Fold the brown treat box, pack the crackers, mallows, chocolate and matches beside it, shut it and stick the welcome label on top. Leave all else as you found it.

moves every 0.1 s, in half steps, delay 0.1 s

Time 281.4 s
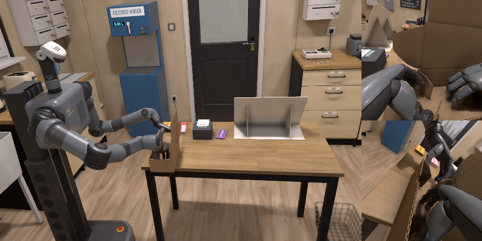C526 R453728582500600499537501593067t517505624i528590625m506586624r484590621e406649486 L461718616498574433400500504053t516488624i527419624m506417625r484417621e351698644

L483504480t502502500e479494516
L502504488499504502500t502503500e503494521
L532506490499512502500t502505500i500499501
L549504491502518501500t501505500
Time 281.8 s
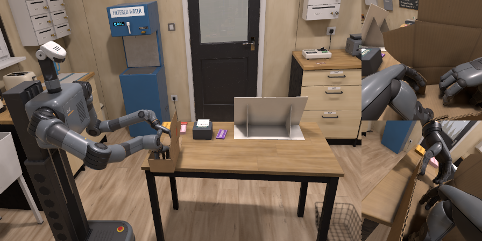C526 R453728582500600499537501593067t517505624i528590625m506587624r484590621e406649486 L459718612497574433400500505052t517487624i527419624m506417625r484417621e347697646

L539502496
L515502510500500500500
L497502541500490500500i500499499m500496500
L491502570500484500500i500499499
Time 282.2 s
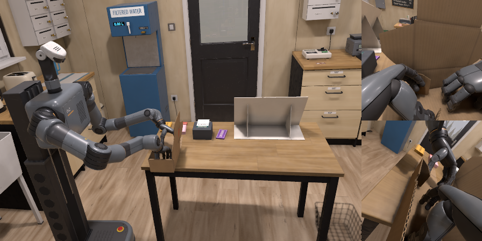C526 R454728582500600499537501593067t517505624i528591625m506587624r484590621e405649486 L464718612492574434401500512055t518490624i527418625m506420625r484417621e356696649

L488502586499486502500t499500500m500499500
R498526493 L479498587497490500500t499499500
L458494575494488501500t499498500
L437494557493486499500
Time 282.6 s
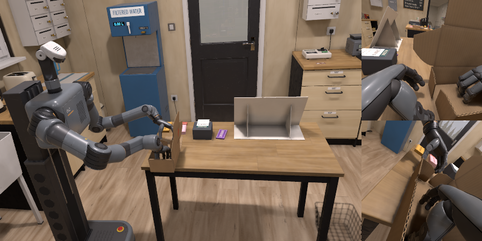C526 R454728582500600499537501593067t517505624i528590625m506587624r484590621e405649486 L460717631500573432400500501057t517490624i527417624m506417625r484417621e349695653

L426498542493482496500
L426506529494476495500
L430516515494472492500
L441520503495474491500e403476463
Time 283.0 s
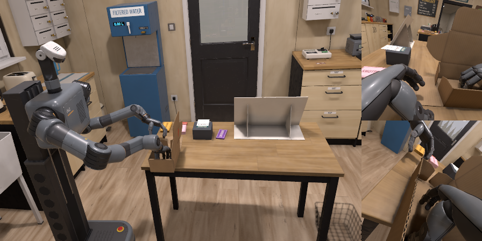C526 R454728582500600499537501593067t517505624i528590625m506587624r484590621e405650486 L444717639514570430401504484056t517489624i527417624m506417625r484417621e330694649

L454518498495478493500e419468487
L467516499497484495500e441472495
L484510500e470484496
L498504499500498500500e493496499
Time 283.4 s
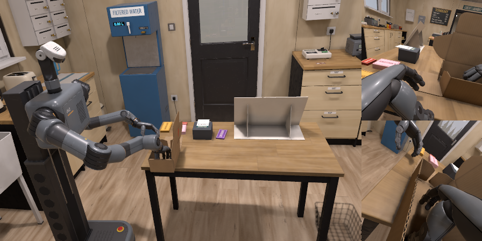C526 R453728582500600499537501593067t517505624i528590625m506587624r484590621e406650486 L434720639528567431405509470056t517489624i527417624m506417625r484417621e312688643

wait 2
L504502501
hold
L506504502
hold
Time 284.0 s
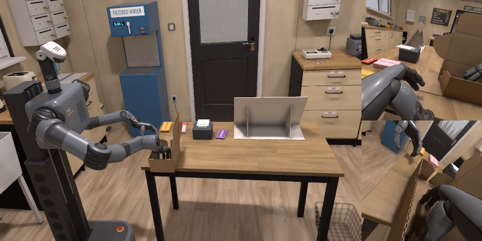C526 R454728582500600499538501593067t517505624i528590625m506587624r484590621e405650486 L434720639529567431405509469056t517489624i527417624m506417625r484417621e311687643

hold
hold
R498522490504500501500 L504506495
R497520487513500500500 L504510493
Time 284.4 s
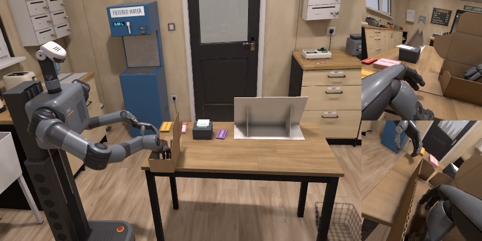C526 R453728582500600500537500593067t517505624i528590625m506587624r484590621e405650486 L434721639529567431405509469056t517489624i527417624m506417625r484417621e311688644

R497518487523500498500 L502510494
R497518485529500496500 L501508498
R497518485534500494500
R497520487534500494500
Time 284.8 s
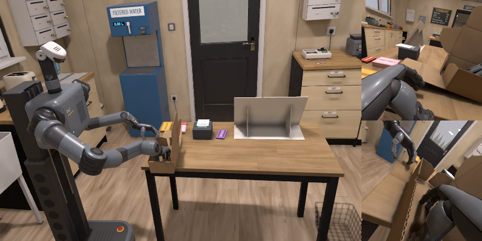C526 R453727581502598517537483591066t517506624i527590625m506588624r484590621e402651480 L434722638528567431405509469056t517489624i527417624m506417625r484417621e311688643

R496520492531500494500e497486487
R495522496527500496500
R497522500521500497500e545432530
R497524500514500499500e546432538 L506502502
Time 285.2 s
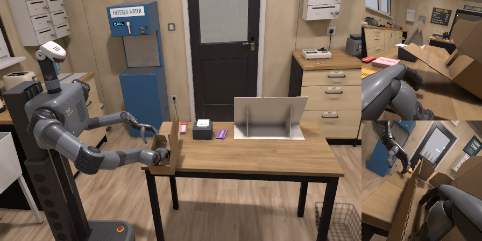C526 R453726580506593537536463586067t517505624i527589625m506587624r484590621e401647476 L434722638528567431405509470056t517489624i527417624m506417625r484417621e311688643

R499524502 L520502501
L537502497
L542502493
R500524503e504508511 L539504494
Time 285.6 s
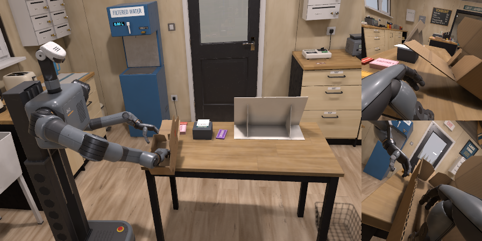C526 R453726579506591540536460584067t518505624i527589625m506588624r484590621e407636481 L439722638529567431405509470056t517489624i527417624m506417625r484417621e314690643

R502526507492500501500e512492520 L525504498
R498526514481500505500e533456554
R495526519474498507500e548418595 L506504502
R495528519468498507500e544410625 L506504502
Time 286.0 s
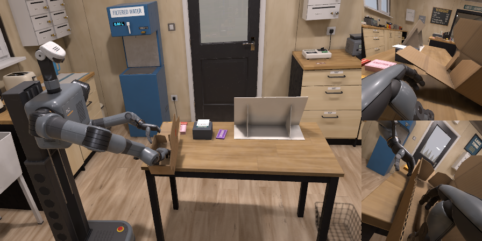C526 R454727580504595531537469588068t518505624i527589625m506588624r484590621e410630486 L443722637529567431405509469056t517489624i527417624m506417625r484417621e319691644

R493530515465498507500
R493530512466498506500
R492532506472500505500 L503500500
R492532504478500505500
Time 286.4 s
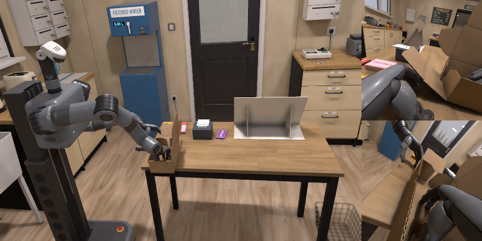C526 R454728581501600507537493592069t516502623i527589625m506587624r484590621e416610512 L443722637529567431405509469056t517489624i527417624m506417625r484417621e319691644

R492532501486498504500 L505498497503508497500
R491530498495498503500 L511492493506518490500
L515486492511526483500
L519480493516534477500i500500501
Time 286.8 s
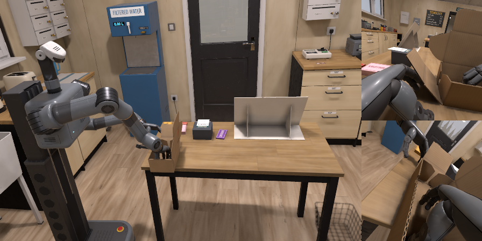C526 R454728582500600499538501593069t516503623i527589625m506587624r484590621e415606523 L444721636526567431404515478055t517489624i527418624m506417625r484417621e320691647

L522476495517538473500
R493528496 L524476496516538472500e541496542
L527476496514538470500i500499500e547500531
L529476493516538469500
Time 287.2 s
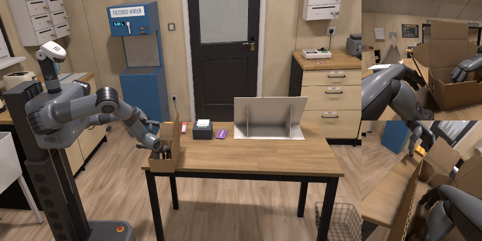C526 R454728582500600499538501593069t516503623i527589625m506587624r484590621e415606522 L447716635522571433406533505055t517489624i527419625m506417625r484417621e327689658

L530478492514538467500
L530482489510536466500
L530486489507532467500i500498499
L527490489506530471500
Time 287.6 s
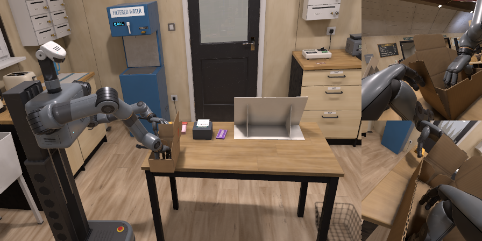C526 R454728582500600499538501593069t516503623i527589625m506587624r484590621e415606522 L453710633521572434425555536055t517489624i527419625m506417625r484417621e338690662

L519494493505520481500i500497499
L510498498
hold
hold
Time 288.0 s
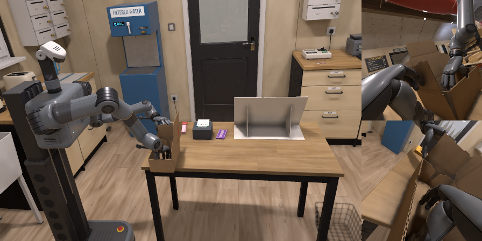C526 R454728582500600499538501593069t516503623i527589625m506587624r484590621e415606522 L456709632522572434437562546055t517489624i527417624m506417625r484417621e346690662

Li500499501
hold
hold
L504506498
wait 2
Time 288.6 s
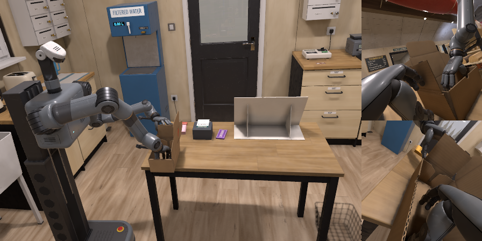C526 R454728582500600499538501593069t516503623i527589625m506587624r484590621e415606522 L456709632522572434436562546056t517489624i527417625m506417625r484417621e346690662

L506502499500502497500
L513500485500512487500
L521500468501522474500i500500499
L526500456498530467500
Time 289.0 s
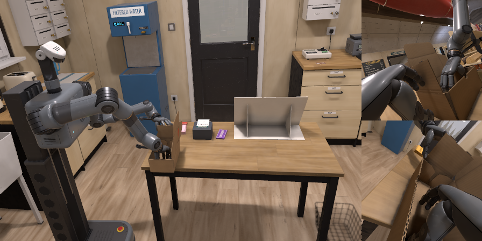C526 R454728582500600499538501593069t516503623i527589625m506587624r484590621e415606522 L457709629523570433444566550056t517489624i527417625m506417625r484417621e348691662

L523502451498532467500
L517504452499528473500i500498501
L512506458504522483500i500497501
L508508468515520494500i500497501
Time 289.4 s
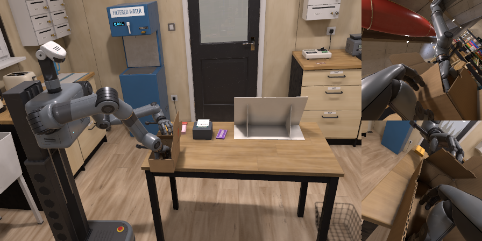C526 R454728582500600499538501593069t516503623i527589625m506587624r484590621e415606522 L461708619523565427472576559055t517489624i527418624m506417625r484417621e359692658

L504510480529518503500
L504510485535516505500
L503512487535514505500
L502512488535514505500i500501500m500501500
